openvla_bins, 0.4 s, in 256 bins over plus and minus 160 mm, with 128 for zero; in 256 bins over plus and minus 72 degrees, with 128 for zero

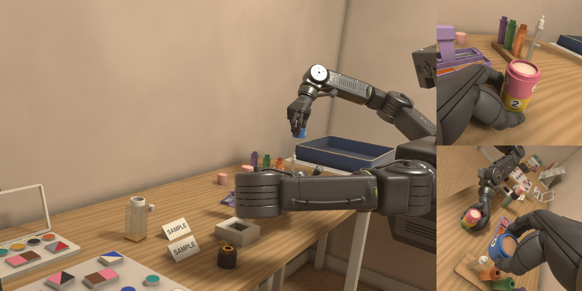R 267 -48 1364, -10 97 22, -56 12 -82, 34, tips 12 17 104, 20 64 105, 6 63 105, -9 35 47, -18 35 43. L 251 169 1271, 54 54 65, 65 23 -73, 35, tips 14 -16 104, 20 -62 105, 6 -63 105, -9 -35 47, -18 -35 43. Base. Camera 432, 10 -97 -21

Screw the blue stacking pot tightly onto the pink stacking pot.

128 156 66 131 102 122 62 128 128 128 128 128 128 128 128 128 128 128 128 128 128 128 128 128 128 128 128 128 63 128 128 128 128 128 128 128 128 128 128 128 128 128 128 128 128 128 128
